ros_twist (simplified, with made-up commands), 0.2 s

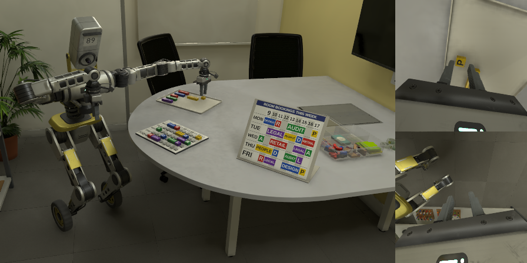R 329 -98 172, 0 0 -100, 97 -25 0, 35. L 173 780 47, 0 0 -100, 23 -97 0, 33. Base. Camera 1829 -867 896, -64 63 -44, 68 73 4

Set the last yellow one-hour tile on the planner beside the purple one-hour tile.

right_twist: {linear: {x: 0.000, y: 0.000, z: 0.000}, angular: {x: 0.00, y: 0.00, z: 0.00}}
right_gripper: {position: 0.035}
left_twist: {linear: {x: 0.001, y: 0.002, z: -0.018}, angular: {x: 0.00, y: 0.00, z: 0.00}}
left_gripper: {position: 0.033}
cmd_vel: {linear: {x: 0.000, y: 0.000}, angular: {z: 0.00}}
